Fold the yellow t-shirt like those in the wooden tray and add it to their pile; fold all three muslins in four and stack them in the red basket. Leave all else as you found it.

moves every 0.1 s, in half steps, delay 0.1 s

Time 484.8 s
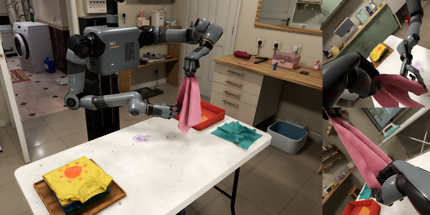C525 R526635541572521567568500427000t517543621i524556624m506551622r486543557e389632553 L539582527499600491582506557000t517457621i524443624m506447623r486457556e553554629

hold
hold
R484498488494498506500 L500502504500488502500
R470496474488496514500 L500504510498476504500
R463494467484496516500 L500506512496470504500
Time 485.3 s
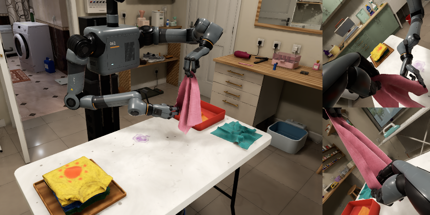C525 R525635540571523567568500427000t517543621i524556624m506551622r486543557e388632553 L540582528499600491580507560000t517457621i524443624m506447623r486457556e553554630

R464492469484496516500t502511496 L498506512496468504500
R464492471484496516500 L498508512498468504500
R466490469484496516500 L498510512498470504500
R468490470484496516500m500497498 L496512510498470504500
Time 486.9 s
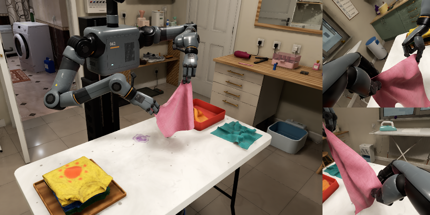C525 R497624515541579547576500434000t517543621i524556624m506551622r486543557e375620525 L535594536497599485504515599000t517457621i524443624m506447623r486457556e549551657

R482474482482498514500 L490520510502472506500
R484474486482498514500 L490518510502474504500
R486476488482498512500 L490518510502476504500
R486476488482498512500e510486478 L490518510502478504500
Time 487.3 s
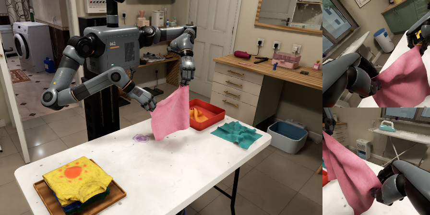C525 R492619510531588536577499436000t517543621i524556624m506551622r486543557e376616518 L533598538496599486483513598000t517457621i524443624m506447623r486457556e549553659

R488474488482498512500e532516504 L490516510502478506500
R490472490482496510500e567554545 L488516508504478506500
R490472492482496510500e587566565 L488516508504478504500
R492472494482498512500e587550555 L490516508502478504500
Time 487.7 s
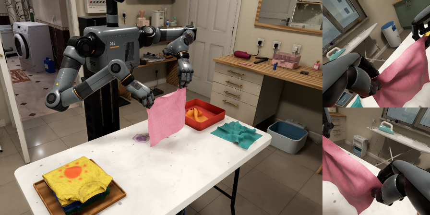C525 R489613507524594524578496438000t517543621i524556624m506551622r486543557e383620519 L530601540494599487467511594000t517457621i524443624m506447623r486457556e549555658

R492474496482498512500e575528535 L490516508502476506500
R494472496480498512500m500497499e562514517 L486516508504476506500
R496474496482498510500e550504503 L486514508504480504500e502530486
R498484498490498508500t501511496e530500498 L492508504502488502500
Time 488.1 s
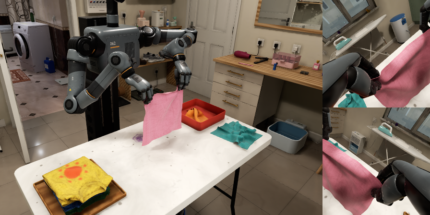C525 R487608506516598512579494439000t517543621i524556624m506551622r486543557e399627528 L528605542492599488450507586000t517457621i524443624m506447623r486457556e550559656

hold
L500500500
Ri499491497
Rt502511495m500496498
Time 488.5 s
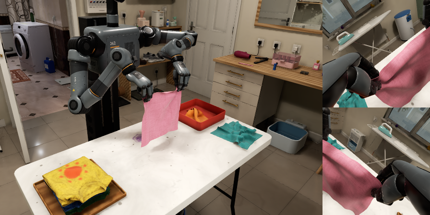C525 R487606505512599507580495440000t517544622i524556624m506551622r486543557e403627528 L527606543492599488446506584000t517457621i524443624m506447623r486457556e550562655

hold
Rt502512495
hold
hold
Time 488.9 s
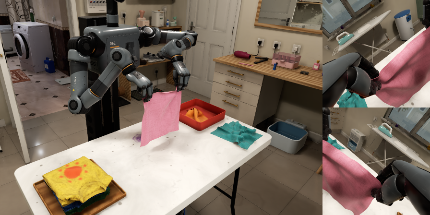C525 R487606505512599507580495440000t517543622i524556624m506550622r486543557e403627528 L527606543492599488446506584000t517457621i524443624m506447623r486457556e550562655

hold
hold
hold
hold
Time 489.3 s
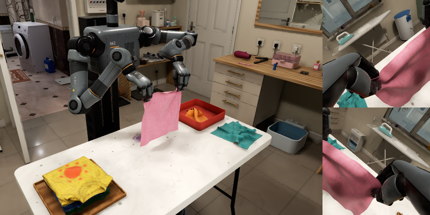C525 R487606505512599507580495440000t517543622i524556624m506550622r486543557e403627528 L527606543492599488446506584000t517457621i524443624m506447623r486457556e550562655

hold
hold
hold
hold
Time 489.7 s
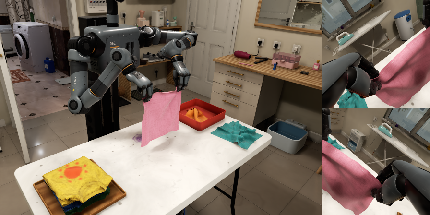C525 R487606505512599507580495440000t517543622i524556624m506550622r486543557e403627528 L527606543492599488446506584000t517457621i524443624m506447623r486457556e550562655

hold
hold
hold
R500502498 L502502498
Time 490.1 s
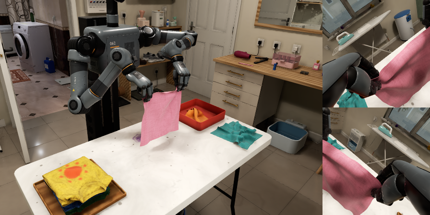C525 R487606505512599507580495440000t517543622i524556624m506550622r486543557e403627528 L527606543492599488446506584000t517457621i524443624m506447623r486457556e550562655

R506512492500500502500 L508512492502500500500
R514524482500500504500 L516524484506500500500
R520528476500500506500 L522528478508498500500
R522528476500500506500 L522528476506498500500
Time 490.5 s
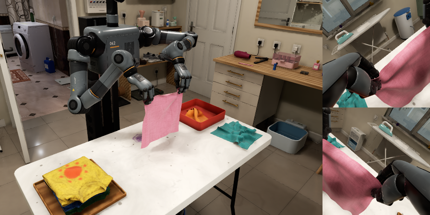C525 R489609503510599507580496440000t517543622i524556624m506550622r486543557e403627527 L529609541492599491446503584000t517457621i524443624m506447623r486457556e551563653

R522526476 L522526476
R520524478 L522524478
R522522476 L522524478
R522522474 L522524476
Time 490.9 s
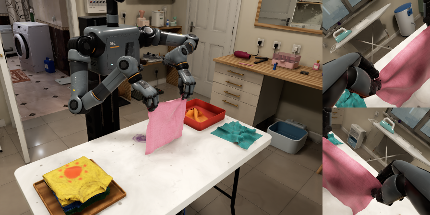C525 R493615498508599507580498440000t517543622i524556624m506550622r486543557e404626526 L534615536492599493445502584000t517457621i524443624m506447623r486457556e551567648

R524522474 L524522474
R524522474 L524522472
R524522474500500500500 L524522472500500500500
R524522474500500502500 L524522474
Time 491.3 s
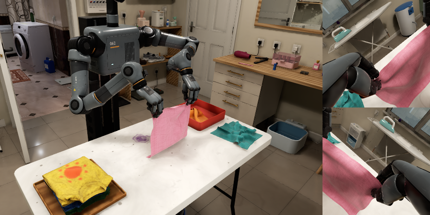C525 R499620492508599508580498440000t517543622i524556624m506550622r486543557e406625525 L539620530492599493445502584000t517457621i524443624m506447623r486457556e551570644

R524524474 L524522474502500500500
R524524474 L526522474
R526522472500500500500 L524522472
R526522472 L524524472500500500500
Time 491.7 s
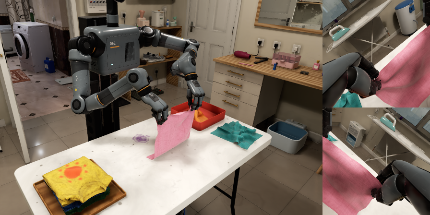C525 R504625486507599508580499440000t517543622i524556624m506550622r486543557e408624523 L545625524491599494445500584000t517457621i524443624m506447623r486457556e551573639

R524524472502500502500 L526524472502500502500
R524522472 L526522472e498504472
R524522472 L526520474e498502474
R524522474500500500500 L524520474500500500500
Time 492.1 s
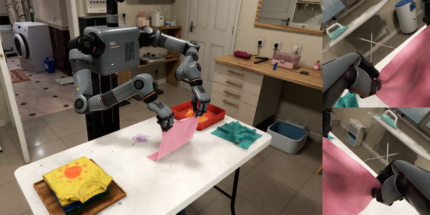C525 R510630480505599509580501441000t517543622i524556624m506550622r486543557e412622520 L550630518490599495445499584000t517457621i524443624m506447623r486457556e551575633

R524522474 L524522474
R524520472 L524522472
R526520472 L524522472
R526520472 L524520472
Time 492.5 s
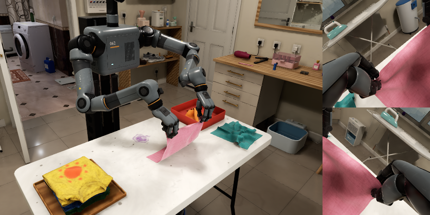C525 R515635474505599509580502441000t517543622i524556624m506550622r486543557e416620518 L555635512490599496446498584000t517457621i524443624m506447623r486457556e550577627

R524522474 L526520474
R524520474 L526520474
R524520474 L524518474
R524520472 L524518474
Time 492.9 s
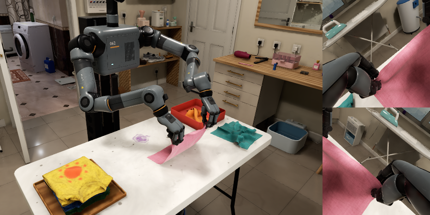C525 R521639469505599509580502441000t517543622i524556624m506550622r486543557e421618516 L561639507490599496446498584000t517457621i524443624m506447623r486457556e548579621

R524520472 L524520474
R522518476 L524520474
R514510486 L514510484
hold
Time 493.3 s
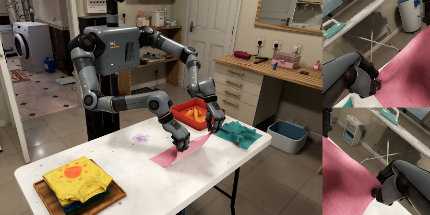C525 R526643463505599510580502441000t517543622i524556624m506550622r486543557e426615514 L566644501490599496445498584000t517457621i524443624m506447623r486457556e546580614

hold
L500498502
L500500500
hold
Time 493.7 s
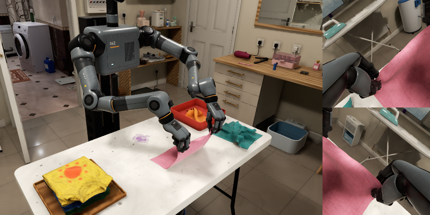C525 R526643463505599509580501441000t517543622i524556624m506550622r486543557e426615514 L566643501490599496445498584000t517457621i524443624m506447623r486457556e545581613

hold
hold
hold
R488504510496506498500 L488504510498496496500
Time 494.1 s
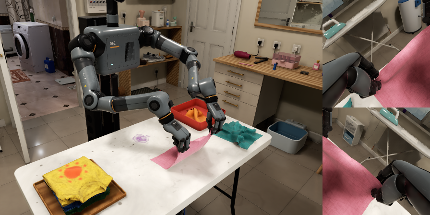C525 R526643463505599509580501441000t517543622i524556624m506550622r486543557e426615514 L566643501490599496445498584000t517457621i524443624m506447623r486457556e545581613

R476508520490510494500 L476508520494492490500e508508530
R470510526488510492500 L470510526492490488500e505516536
R472508526488510494500 L470510526492490490500
R474514526490506492500 L472516528490494492500
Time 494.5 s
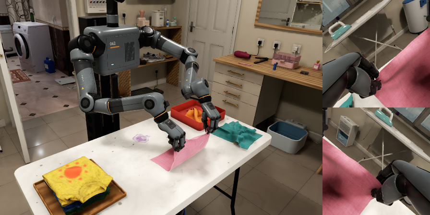C525 R521645467510600502576494436000t517543622i524556624m506550622r486543557e420620518 L562645505497600491441506580000t517457621i524443624m506447623r486457556e546583618

R476520526490502490500 L476520528488498492500
R476522526490502488500 L476524528488498490500
R476522528490502488500 L472524528488498490500
R476526528490500488500 L472526530488500492500
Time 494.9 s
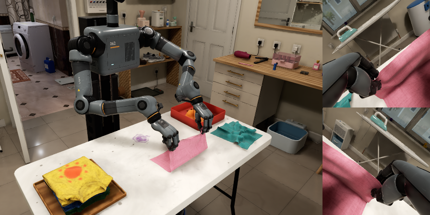C525 R516649472517598494574483434000t517543622i524556624m506550622r486543557e411626526 L556649510505598483440517578000t517457621i524443624m506448623r486457556e545589627

R476528526490500488500 L476528530488500492500
R478528524490502488500 L476530528486498490500
R478528524490502488500 L476530526486498490500e479534534
R478532522488502488500 L474532526486500490500
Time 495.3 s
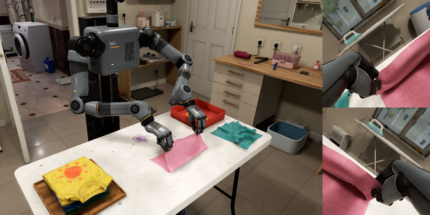C525 R511655477526596486571472436000t517543622i524556624m506550622r486543557e402630535 L551655516512596473440528575000t517457621i524443624m506448623r486457556e542597635

R480532522488502486500 L476532526486500490500
R482532522490500486500 L478532524486498490500
R482530520490500488500e471504538 L482530520486498490500
R482528516490502490500e472500524 L484530518488500492500
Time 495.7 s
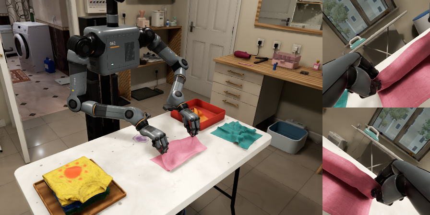C525 R507661482535591478567460438000t517543622i524556624m506550622r486543557e395632546 L546661521519591464443540571000t517457621i524443624m506448623r486457556e536605642

R484526514492502490500e478500522 L486528516490500494500
R486526512492500490500e488502530 L486526514492500494500
R488524512492500492500e495502538 L488524514492498494500
R490520512494502492500e503502544 L490522512490498494500
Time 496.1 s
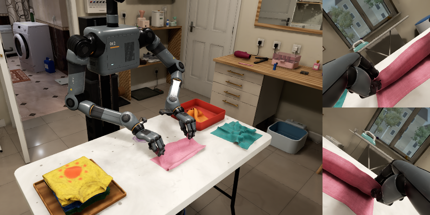C525 R504667484541587472564451441000t517543622i524556624m506550622r486543557e390632552 L543667524524587458445548568000t517457621i524443624m506448622r486457556e531610646

R492520510494502492500e509502546 L492520510492500494500
R494514508e507502532 L494512506496500496500
L498504502
hold
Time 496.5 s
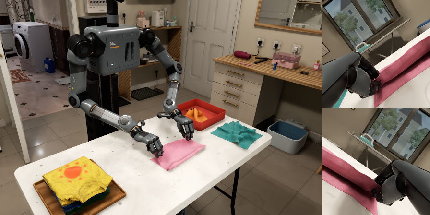C525 R503670486544584469561447442000t517543622i524556624m506550622r486543557e391632560 L542670526528584454446553565000t517457621i524443624m506448622r486457556e528613647

hold
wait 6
R502504496 L504504498
R504508494m500497499 L506506496
R504506496t501508497i499494498m500499500r500499502 L504504496t501493497i499506498m500502499r500501502
